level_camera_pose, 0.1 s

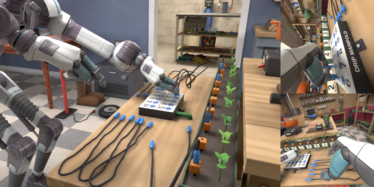R -147 214 659, 39 76 52, 81 -1 -59, 50, tips 22 10 153, 21 106 155, 9 54 92. L 144 340 900, 84 54 7, -16 12 98, 0, tips 25 -42 133, 28 -68 135, 9 -55 79. Base. Camera 409, 0 37 93, 100 0 0
R463553415539576552581499441050t500500500i500500500m500500500 L536585475584554507484512598000t500500500i500500500m500500500 B500500500

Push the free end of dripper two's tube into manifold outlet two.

Rt500499500m500500499 L536586475584554507484512598000t501493497i501506497
